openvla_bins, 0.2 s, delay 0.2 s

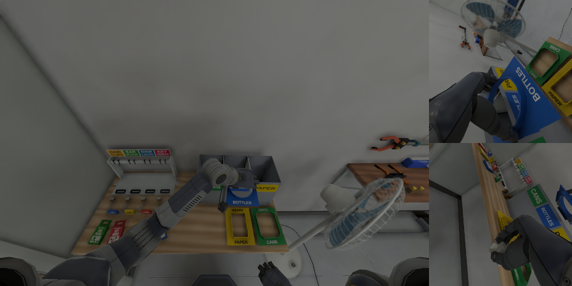R 210 548 597, 0 37 93, -79 -58 23, 14, tips 16 27 125, 21 55 126, 4 57 126, -13 51 123, -28 51 109. L 115 186 632, 1 38 92, -100 -2 2, 96, tips 15 14 122, 21 -109 122, 4 -109 125, -13 -103 121, -28 -102 104. Base. Head 0 42. Camera 1649, 0 -74 -67

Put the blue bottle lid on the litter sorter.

128 128 128 128 128 128 0 128 128 128 128 128 128 128 128 128 128 128 128 128 128 128 129 109 154 128 128 128 246 128 128 128 128 128 128 128 128 128 128 128 128 128 128 128 128 128 128 128 128
